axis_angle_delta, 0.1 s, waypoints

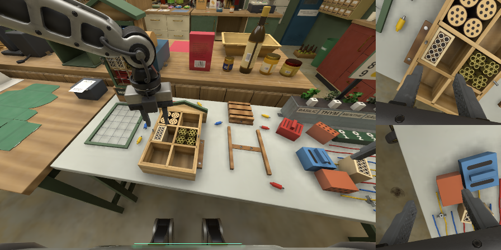R 232 -435 148, 0 0 -100, 99 -16 0, 66. L 391 97 151, 0 0 -100, 16 -99 0, 45. Base. Head 0 49. Camera 118 0 443, 66 0 -75, 0 -100 0

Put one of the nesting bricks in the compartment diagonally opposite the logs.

right position: 0.4 -1.2 -1.8; rotation: 0.00 0.00 -1.00 25.9; gripper: 9.2
left position: 0.0 -0.1 0.0; rotation: -0.94 0.18 -0.27 0.4
base: 0.0 0.0 0.0
head: 0.0 -0.1
